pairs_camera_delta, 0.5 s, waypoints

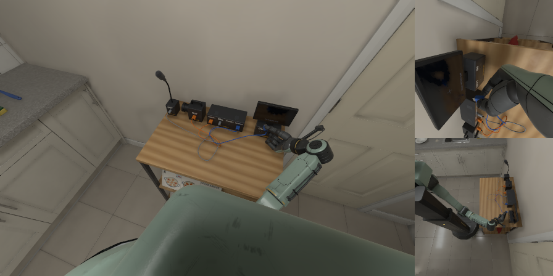R 295 -39 802, -62 -61 50, 18 51 84, 0, tips 21 44 148, 23 69 150, 8 54 76, -14 51 67. Base. Head -71 53. Camera 1605, 0 -60 -80

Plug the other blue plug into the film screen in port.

position x=-6 y=-2 z=+2 rotation rx=+0.0 ry=-0.3 rz=-0.4 thumb thumb_x=+6 thumb_y=+28 thumb_z=-12 index index_x=+4 index_y=-27 index_z=-12 middle middle_x=+0 middle_y=+0 middle_z=+0 ring ring_x=+0 ring_y=+0 ring_z=+0 | base forward=+0 left=+0 turn_left=-1.0
